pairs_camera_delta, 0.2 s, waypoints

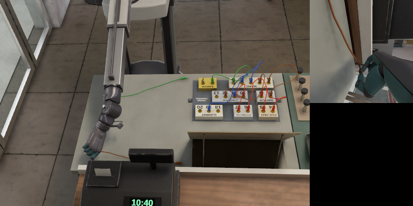R -300 225 1740, -64 54 54, 5 74 -67, 0, tips 18 37 104, 19 59 104, 7 32 71, -8 28 65, -17 31 57. Base. Camera 1484, -9 -64 -76

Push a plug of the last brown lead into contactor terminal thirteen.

position x=+15 y=-45 z=-1 rotation rx=-1.5 ry=+4.6 rz=-2.4 grip=+1 thumb thumb_x=+1 thumb_y=+6 thumb_z=-3 index index_x=+1 index_y=-5 index_z=-2 middle middle_x=+0 middle_y=+1 middle_z=-1 ring ring_x=-1 ring_y=+1 ring_z=-1 little little_x=+1 little_y=+1 little_z=+0 | base forward=+0 left=+0 turn_left=+0.0
